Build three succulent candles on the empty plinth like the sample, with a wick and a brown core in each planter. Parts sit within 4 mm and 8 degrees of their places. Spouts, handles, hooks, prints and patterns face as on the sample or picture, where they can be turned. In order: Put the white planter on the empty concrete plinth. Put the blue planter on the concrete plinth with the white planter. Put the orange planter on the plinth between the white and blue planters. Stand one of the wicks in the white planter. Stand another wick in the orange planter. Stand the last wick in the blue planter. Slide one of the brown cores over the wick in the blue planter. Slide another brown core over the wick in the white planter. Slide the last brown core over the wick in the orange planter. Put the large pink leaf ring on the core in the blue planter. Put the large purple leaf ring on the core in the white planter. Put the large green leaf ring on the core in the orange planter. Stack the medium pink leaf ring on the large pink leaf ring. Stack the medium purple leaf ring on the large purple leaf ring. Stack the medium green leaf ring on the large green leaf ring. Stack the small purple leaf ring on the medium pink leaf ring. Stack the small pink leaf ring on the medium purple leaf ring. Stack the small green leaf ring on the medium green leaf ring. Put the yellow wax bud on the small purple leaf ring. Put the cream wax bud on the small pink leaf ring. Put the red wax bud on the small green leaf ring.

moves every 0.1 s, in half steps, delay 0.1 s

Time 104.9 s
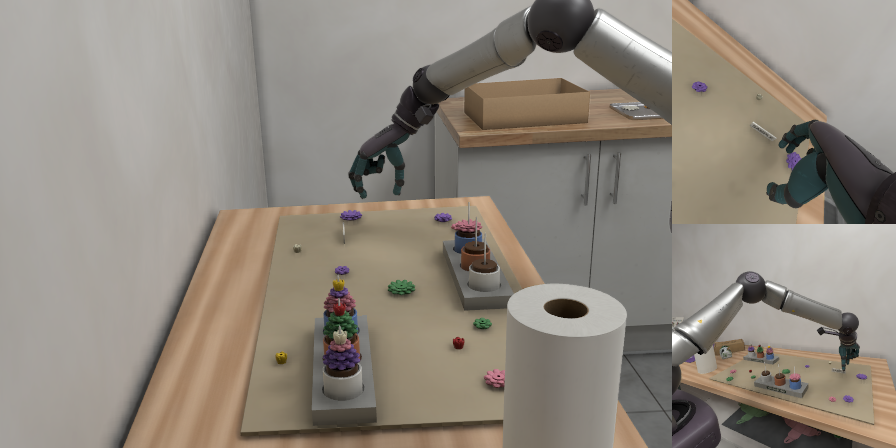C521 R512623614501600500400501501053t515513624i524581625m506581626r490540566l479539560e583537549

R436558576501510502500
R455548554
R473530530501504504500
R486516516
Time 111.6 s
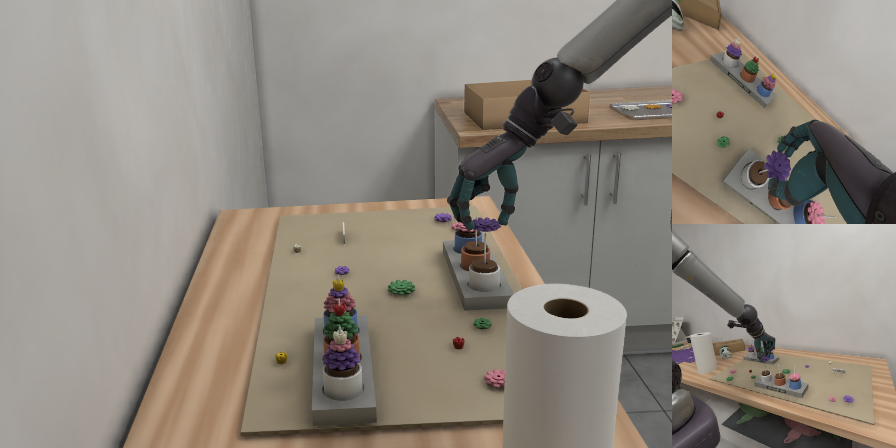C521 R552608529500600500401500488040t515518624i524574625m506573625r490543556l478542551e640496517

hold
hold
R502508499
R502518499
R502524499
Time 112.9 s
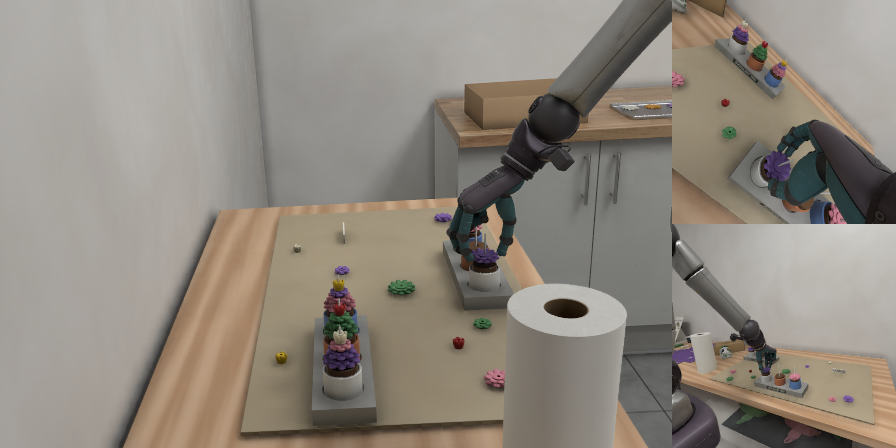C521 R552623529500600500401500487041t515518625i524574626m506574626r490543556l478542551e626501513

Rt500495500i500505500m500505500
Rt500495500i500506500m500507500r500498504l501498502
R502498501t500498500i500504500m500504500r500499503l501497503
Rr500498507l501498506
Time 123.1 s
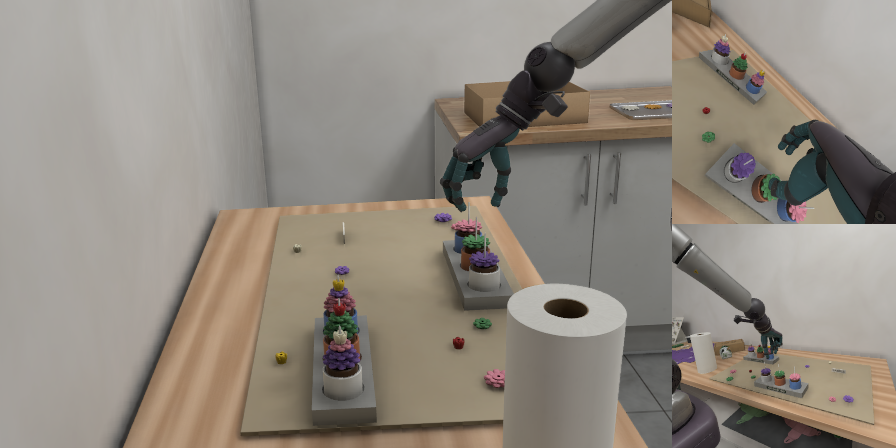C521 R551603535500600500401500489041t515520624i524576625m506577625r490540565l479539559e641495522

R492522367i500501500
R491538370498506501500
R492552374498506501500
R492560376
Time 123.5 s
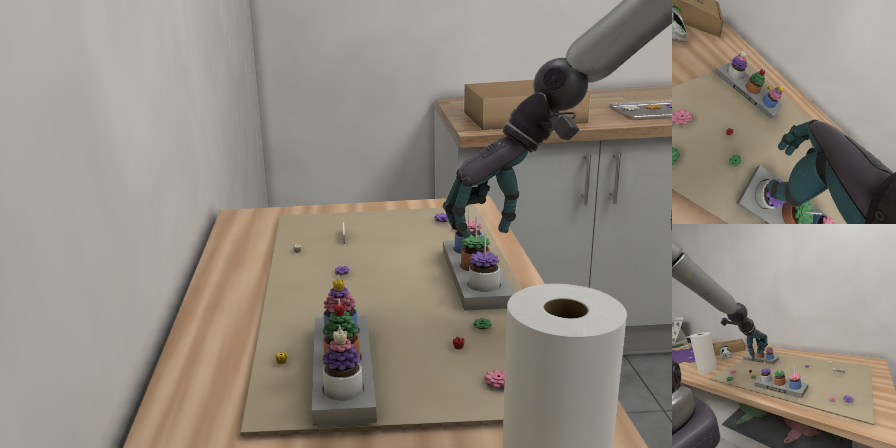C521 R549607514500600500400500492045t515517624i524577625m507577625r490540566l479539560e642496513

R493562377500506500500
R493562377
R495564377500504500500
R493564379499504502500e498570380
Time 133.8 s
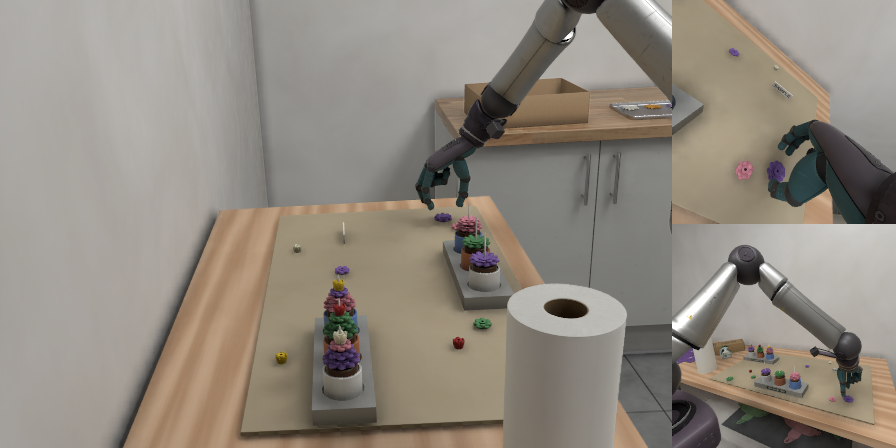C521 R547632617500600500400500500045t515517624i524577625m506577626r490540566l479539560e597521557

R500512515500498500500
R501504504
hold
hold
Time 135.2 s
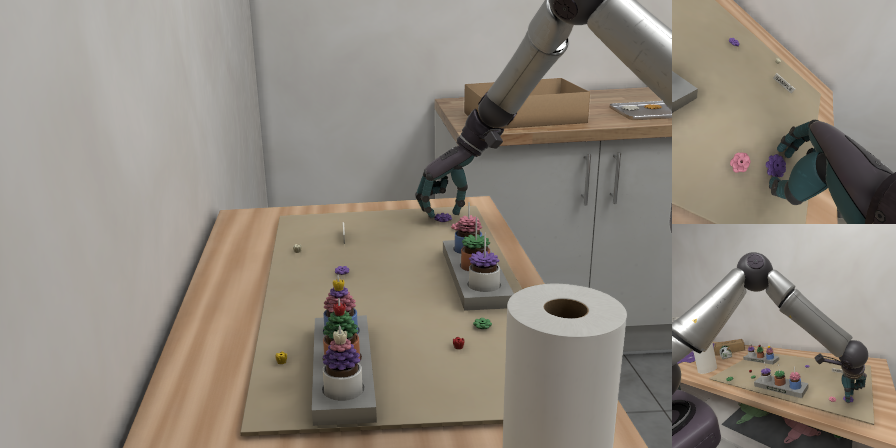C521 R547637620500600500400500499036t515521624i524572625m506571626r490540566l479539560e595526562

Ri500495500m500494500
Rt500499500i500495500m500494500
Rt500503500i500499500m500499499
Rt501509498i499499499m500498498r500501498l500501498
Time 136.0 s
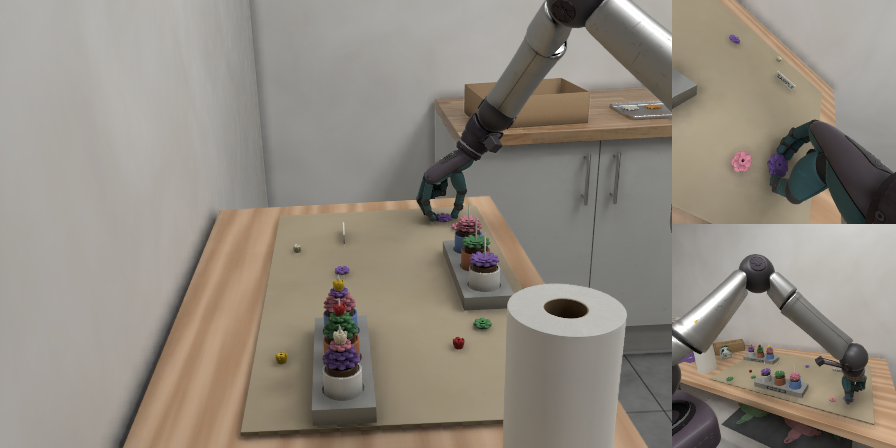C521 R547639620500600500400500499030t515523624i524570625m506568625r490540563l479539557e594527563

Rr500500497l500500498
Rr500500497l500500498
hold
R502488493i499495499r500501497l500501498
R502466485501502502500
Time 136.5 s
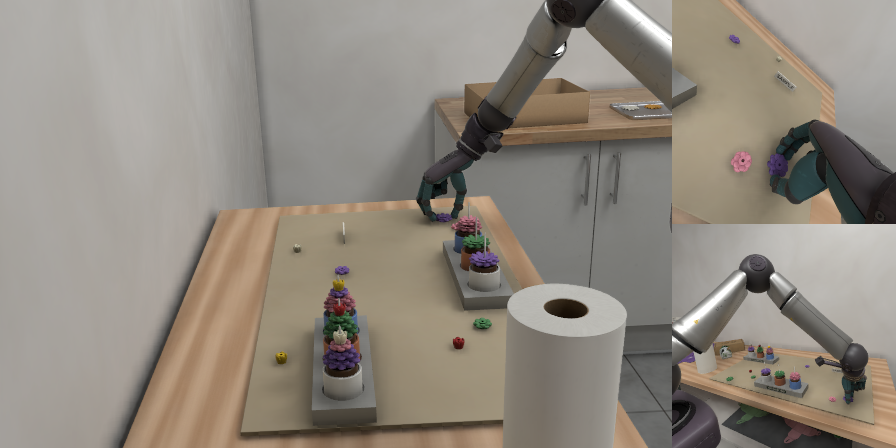C521 R547639620500600500400500499030t515523624i524569625m506567625r490540559l479540554e594527563

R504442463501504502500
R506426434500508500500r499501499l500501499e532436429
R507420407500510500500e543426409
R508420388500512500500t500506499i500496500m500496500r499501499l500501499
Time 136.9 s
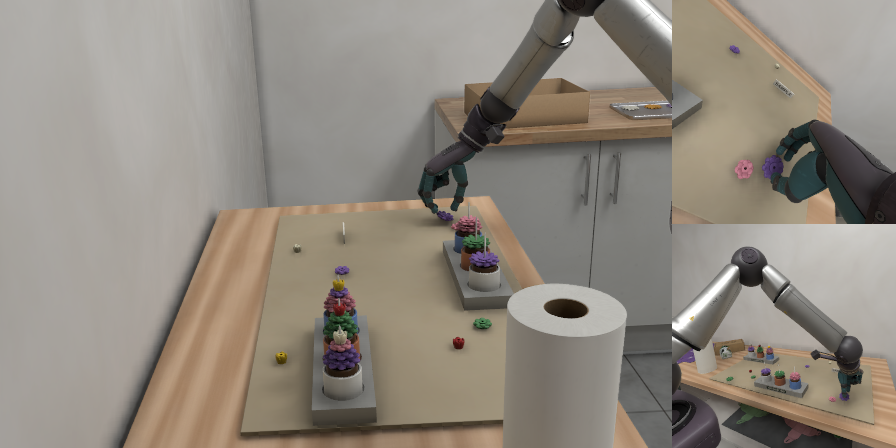C521 R547632615500600500400500501019t516530623i523566625m506563624r490541557l479541552e598521558

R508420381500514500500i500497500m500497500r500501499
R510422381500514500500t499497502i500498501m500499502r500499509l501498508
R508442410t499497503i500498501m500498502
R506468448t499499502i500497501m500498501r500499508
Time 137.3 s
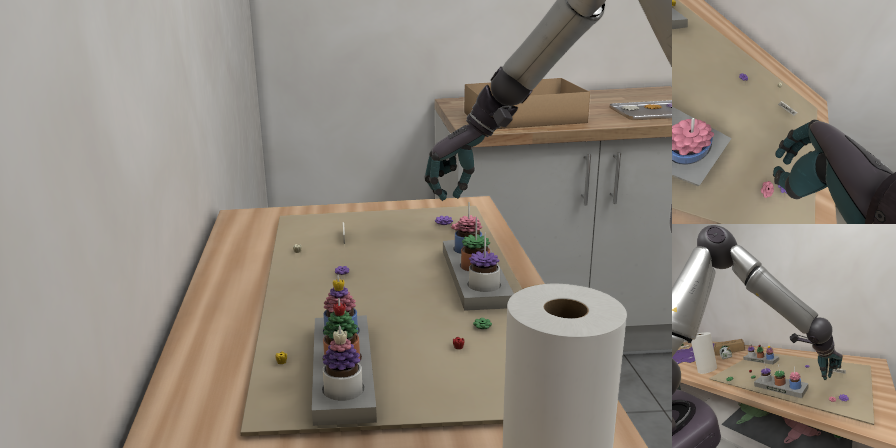C521 R548619597500600500400499508011t516535622i523562625m506560624r490541558l479541553e608508541

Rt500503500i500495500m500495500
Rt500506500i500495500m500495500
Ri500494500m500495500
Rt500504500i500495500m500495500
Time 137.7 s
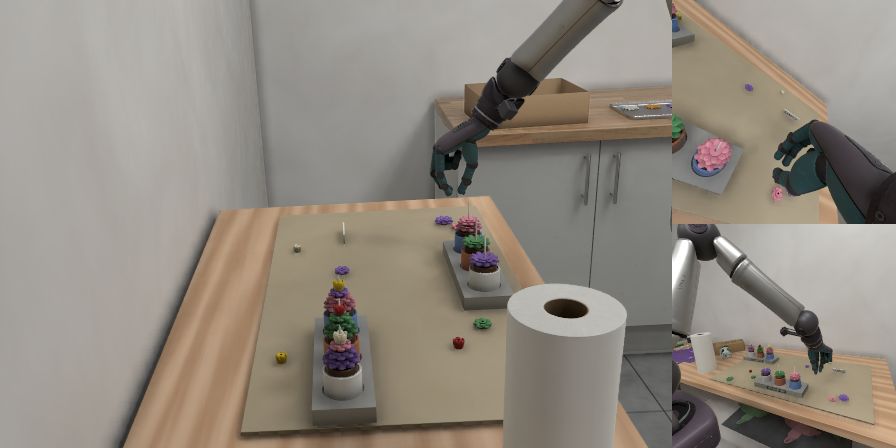C521 R549615590500600500401500510006t515535624i523557626m506556625r490540566l479539559e613505537

Rt500505500i500494500
R502508514500498500500t500505500
R500524535500496500500t500503500i500498500
R497544563500492500500t500499500i500503500m501503500
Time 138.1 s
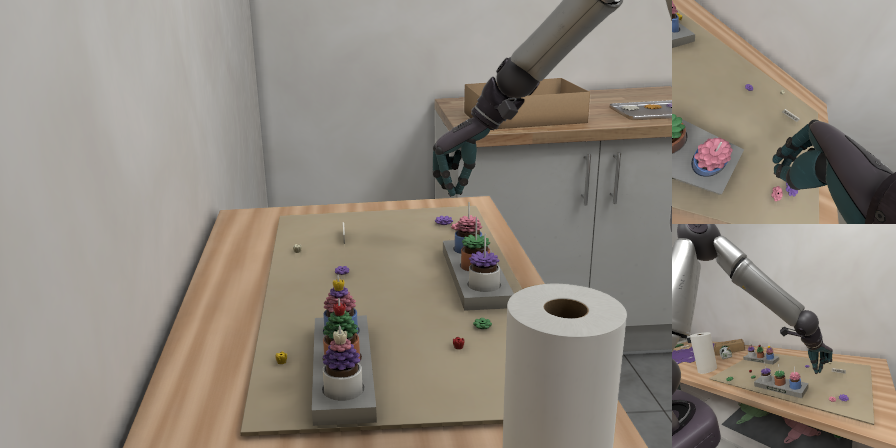C521 R549615591500600500400500510000t515540625i524552626m506551626r490540566l479539559e613505537

R496560584500490500500t500489501i502512501m501511501
R498570596500488500500t500481500i501522500m500522500
R498574596500488500500t500478499i500520499m500517499
R498566584501488502500t500485499m500515499
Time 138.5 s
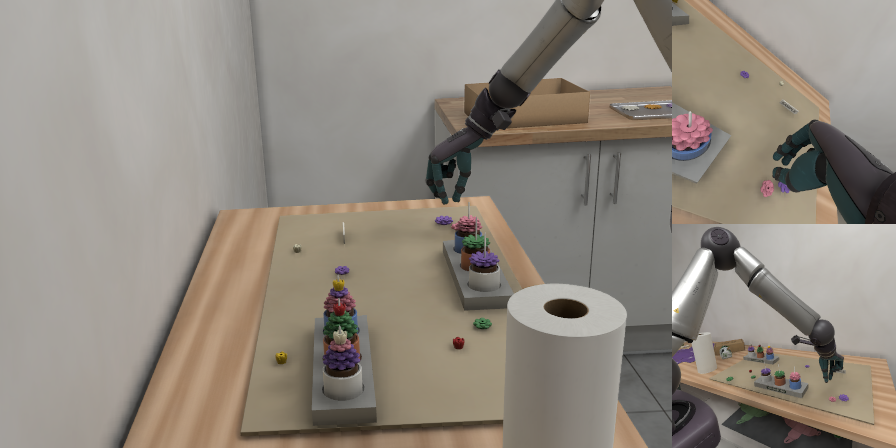C521 R548624602500600500400500505015t515531625i525561627m507562626r490540566l479539559e604512547

R498552561i499508499e462556558
R501534539501494502500
R502520520
hold
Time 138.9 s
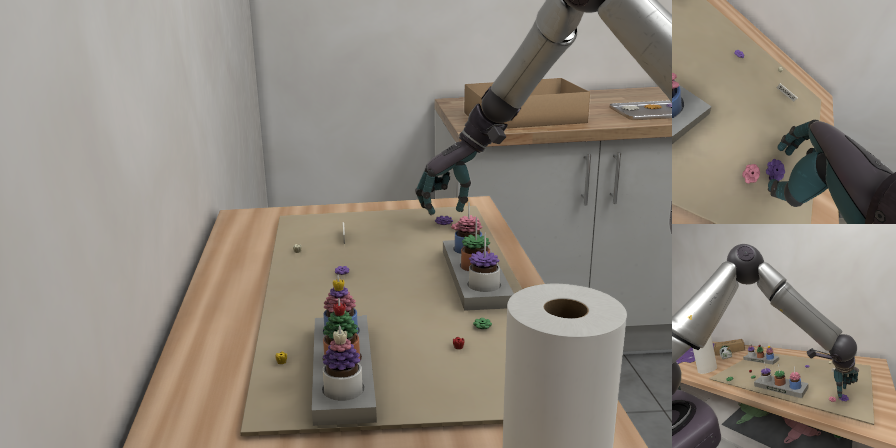C521 R547633614500600500400500499045t515517624i524576625m507577625r490540566l479539559e597521557

hold
hold
R500500500
R499510502
R499520504t500506500i500495500m500495500
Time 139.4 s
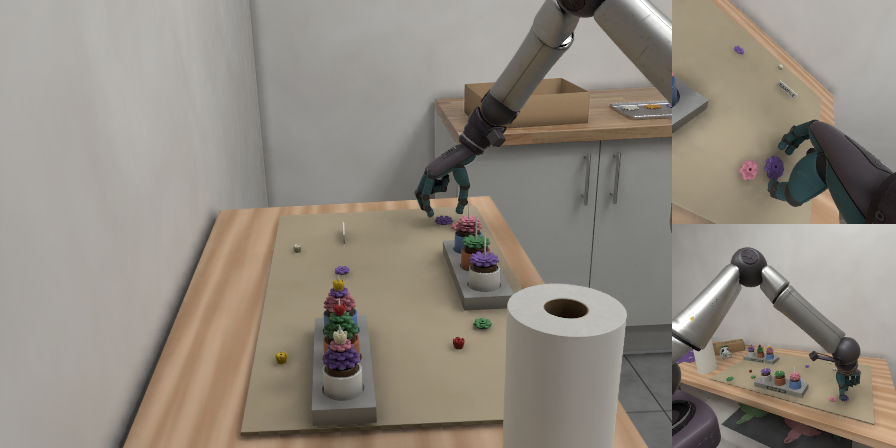C521 R547635615500600500400500499046t515516624i524577625m507577625r490540566l479539559e597523559

R501526504
R501524502t500506500i500495500m500495500
R502516499t500505500i500495500m500495500
Rt500504500i500495500m500495500
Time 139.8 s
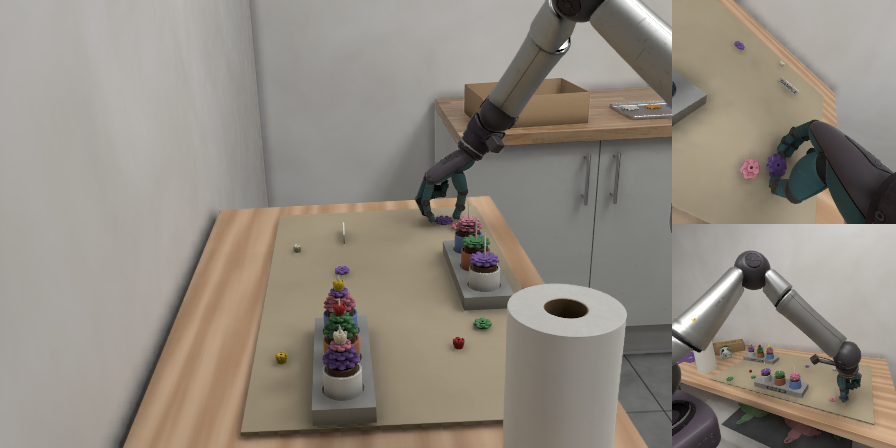C521 R547638616500600500400500499035t515522624i524572625m507572625r490540566l479539559e595525561

Rt500499500i500499500m500495500
Rt500503499i500499499m500499499
R502502499t501509498i499497499m499498499r500500498l500500498
Rt501514497i499495499m499497499r500500497
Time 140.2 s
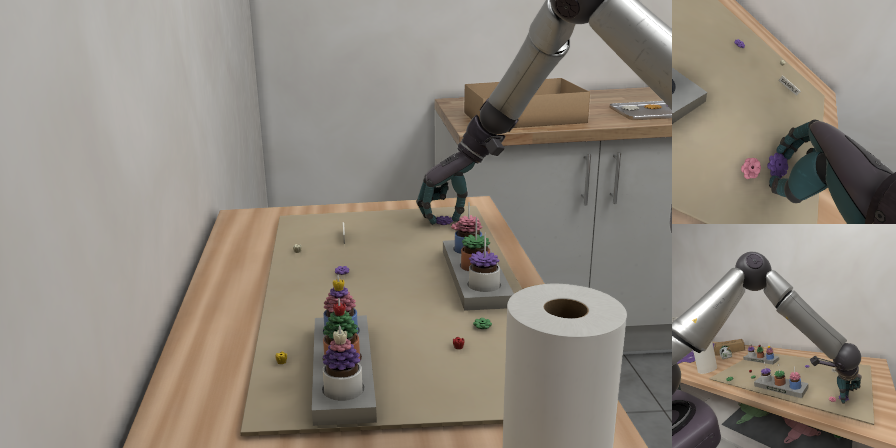C521 R547639616500600500400500499032t515522625i524570625m507569625r490540566l479539559e595525561

Rl501500497
Ri500494499m500496499r500500497
Rt500511498r500500497l501500498
Rl500500498
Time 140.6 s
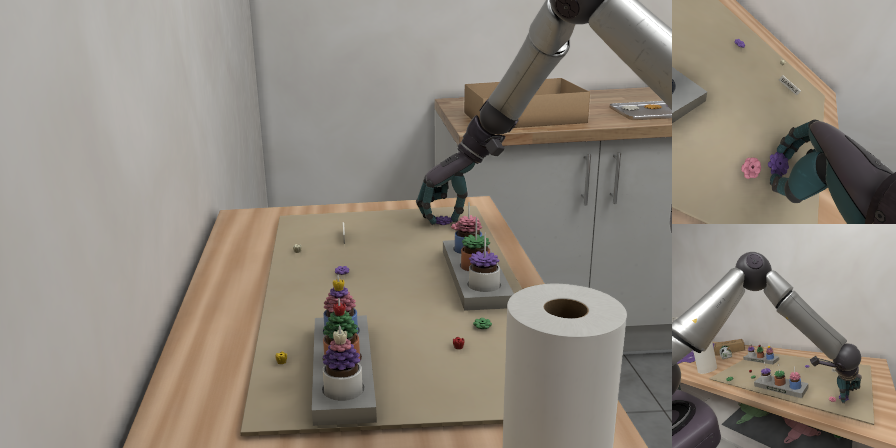C521 R547639616500600500400500499030t515524624i524570625m506569625r490540562l479539556e595526561

Rr500500497l500500498
hold
R501488498i499494499r500501497l500501498
R502464493
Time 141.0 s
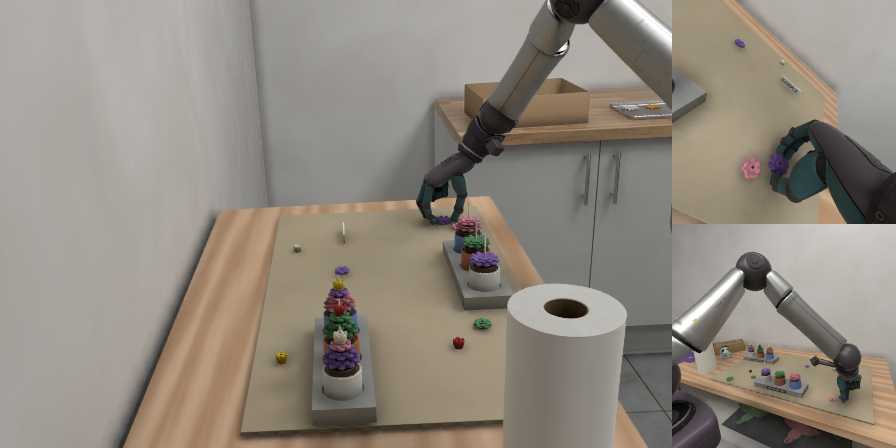C521 R547639616500600500400500499030t515524624i524570625m506569625r490540559l479539554e595526561

R504440476498498501500
R506422446498496501500r500501498l500501498
R506418417500494500500e542434428
R508418396500492500500e552430417
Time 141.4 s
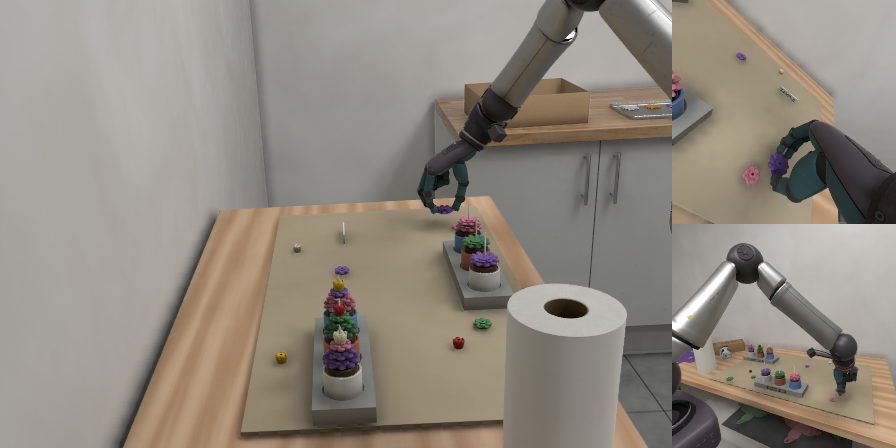C521 R547630611500600500400499497030t515525624i524570625m506569625r490541557l478541552e598520557

R508418388500490500500r499502499
R510420385499490498500
R509422383499490498500
R509424383499490498500
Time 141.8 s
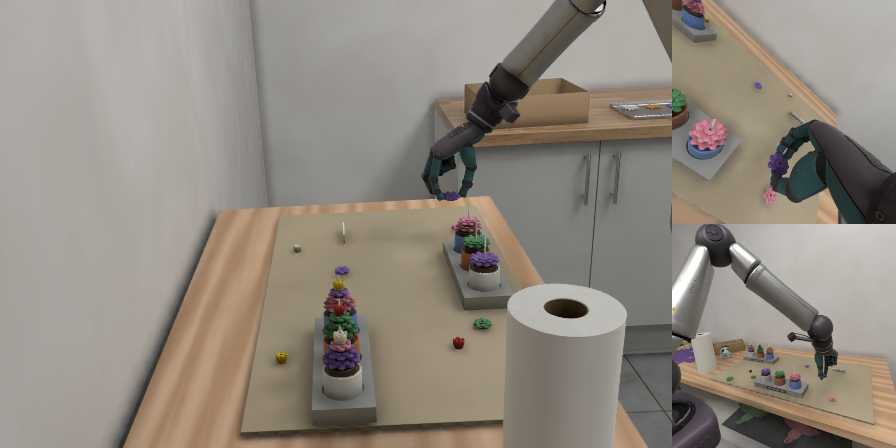C521 R548617593500600500400500492030t515525624i524570625m506569625r490543556l478541551e608509544

R510434379500490500500
R510450373498490501500
R510470366498488501500
R511484362498488501500
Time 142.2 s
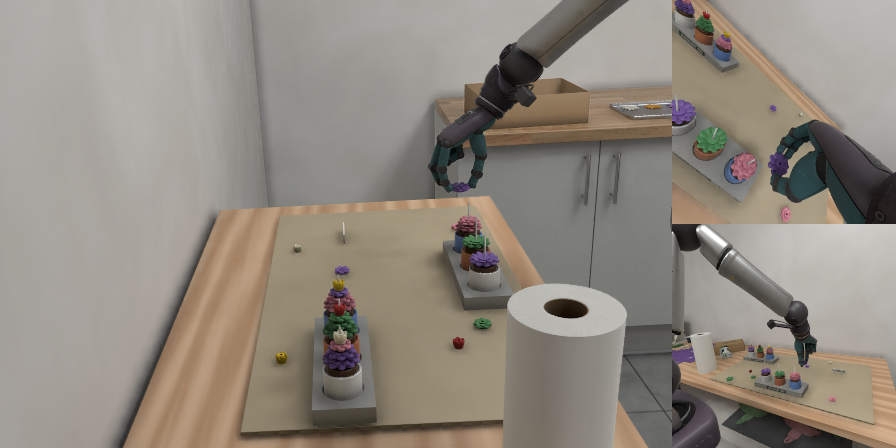C521 R549607573500600500401500487030t515525624i524570625m506569625r490543556l478541551e622500533

R511494362500488500500e564482468
R511498362500488500500
R512500364500488500500
R510502366500488500500
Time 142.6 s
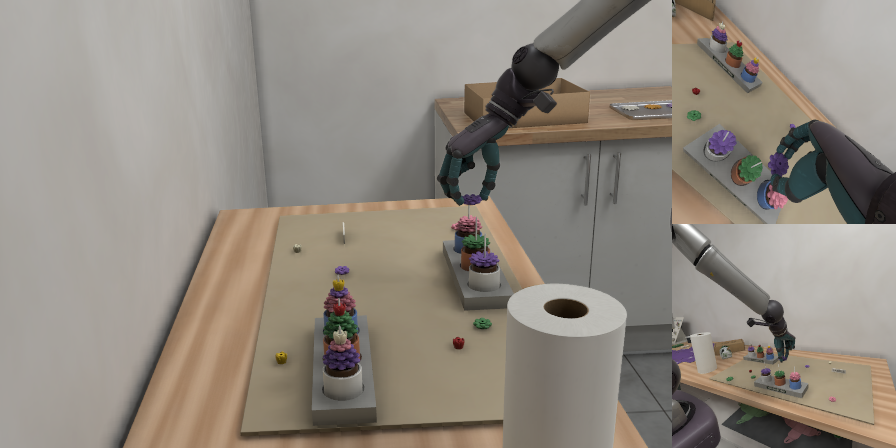C521 R550606550500600500402500480030t515525624i524570625m506569625r490543556l478541551e634496528

R511504383498490501500
R508510410498492501500
R507514442
R503512468500496500500
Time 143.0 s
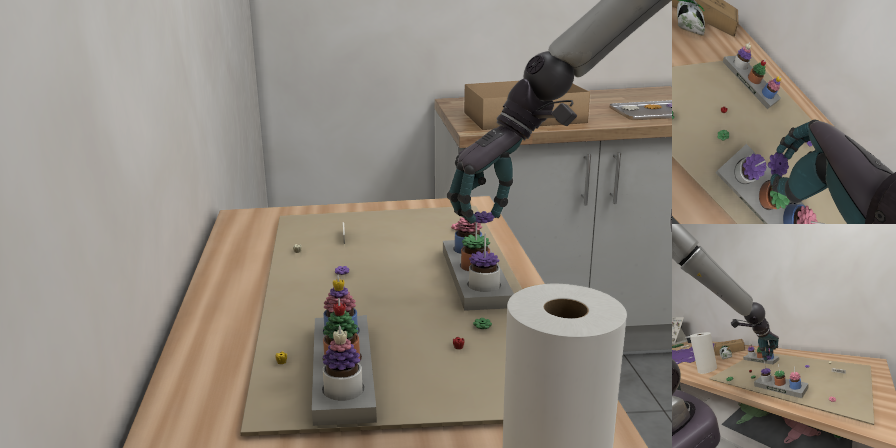C521 R552607532500600500403500475030t515525624i524570625m506569625r490543556l478541551e640495526

hold
hold
hold
hold
hold
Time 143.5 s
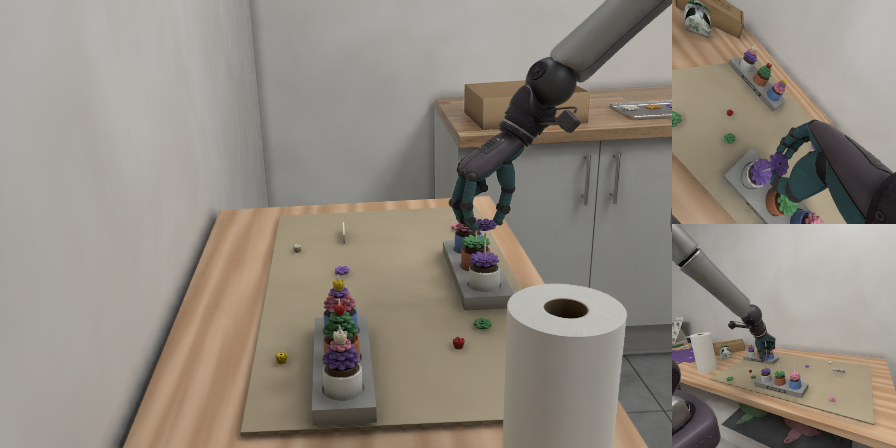C521 R552609529500600500404500474030t515525624i524570625m506569625r490543556l478541551e639495525

hold
hold
R501500504t502510498l500501500
hold
hold
R502498501
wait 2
R503508503
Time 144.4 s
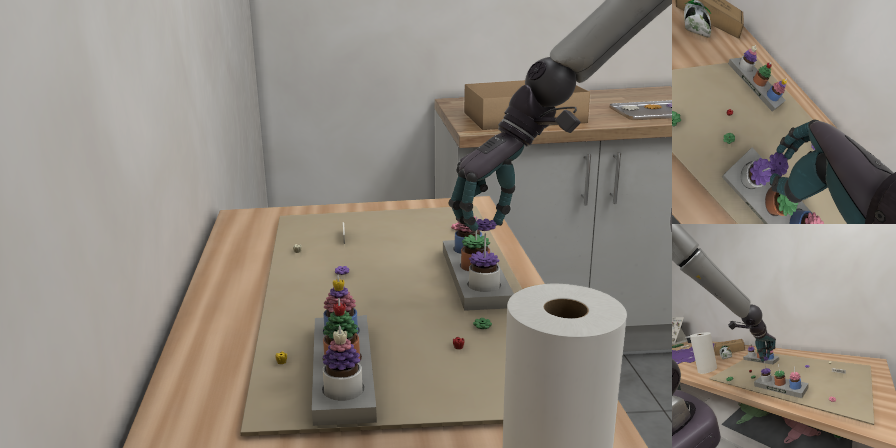C521 R552609529500600500404500474030t515524624i524570625m506569625r489543556l478542551e639495526

R503516503500502500500
R503522503
R503524503
R502534501
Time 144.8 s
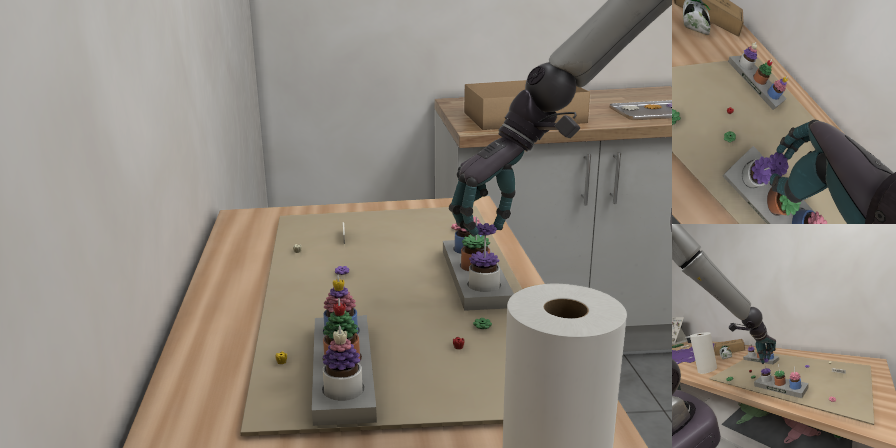C521 R552611530500600500403500474030t515524624i524570625m506569625r489543556l478542551e637496525

R502544501
R502548501
R502546501500502500500t500508498i499495499
R502530501t500503500i500498500m500499500
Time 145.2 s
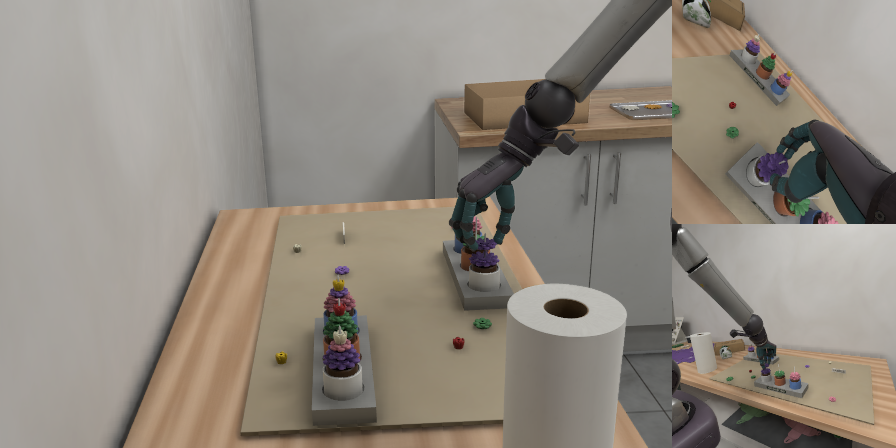C521 R552618530500600500403500474030t515524624i524570625m506569625r489543556l478542551e631497526

R502516501t500499500i500501500m500501500
Rt500497500i500503500m500503500
Rt500495500i500505500m500505500
Rt500494500i500505500m500506500r500498504l501498503
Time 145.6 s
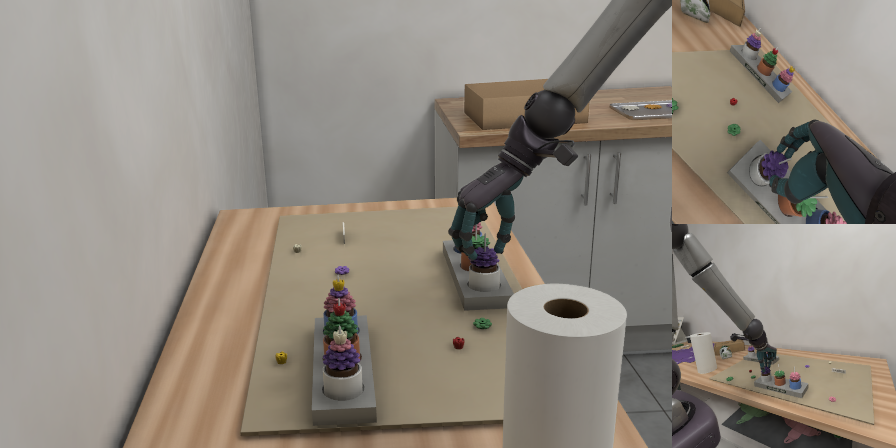C521 R552621530500600500403500475035t515522624i524572625m506571625r489543556l478542551e628498525

Rt500496500i500503500m500504500r500499503l501497504
Rr500498507l500499504
Rr500499504l500499502
Rr500500504l500500502
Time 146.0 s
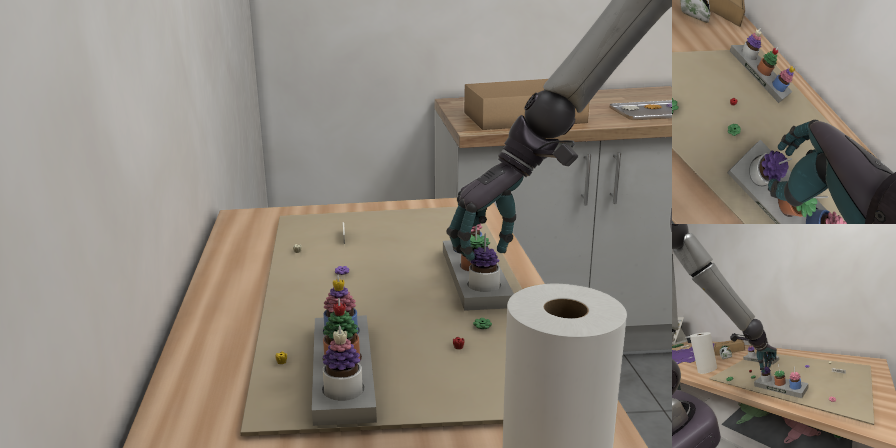C521 R552621530500600500403500475044t515517624i524576625m506576625r490541561l478540555e628498525

Rr500500502
Rr500500502l501500502
Rr500500502
Rr500500502l501500502
hold
R502482501i500501500m500501500r500499501
R502452499l500500501
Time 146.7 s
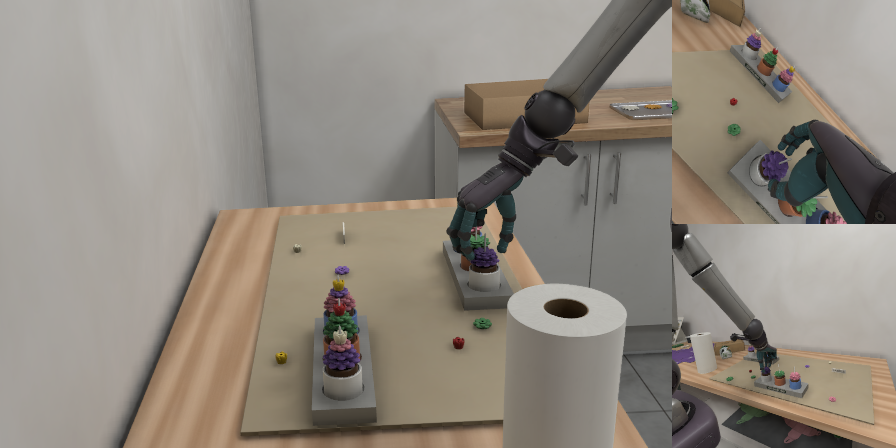C521 R552621530500600500403500475044t515517624i524576625m506576625r490541566l479540559e628498525

R501422498
R504402493
R509414473500504500500
R515448442500508500500
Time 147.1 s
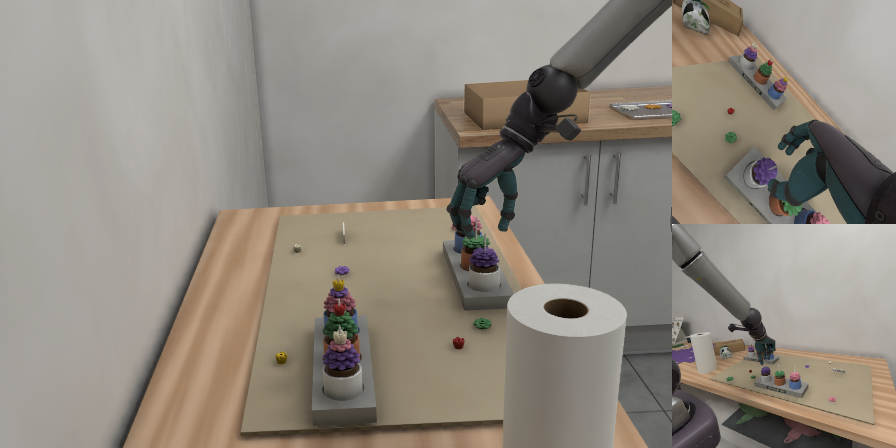C521 R552609528500600500403500475045t515517624i524577625m506577625r490540566l478540559e637496526

R521492413500512500500
R524532394500516500500
R524558385500516500500
R525574383500516500500
